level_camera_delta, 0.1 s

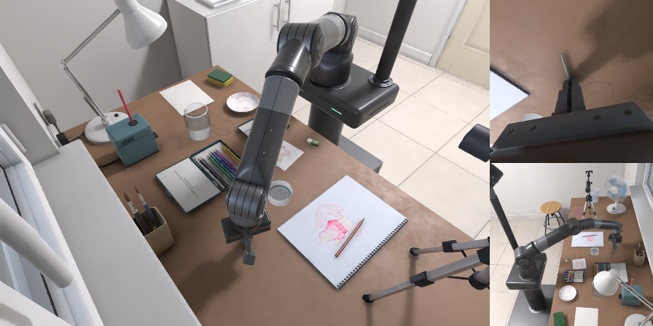R -20 737 394, -4 99 13, -95 0 -32, 4. Camera 754, -2 74 67, 100 3 0

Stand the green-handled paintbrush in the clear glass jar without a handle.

R485472510497507505496
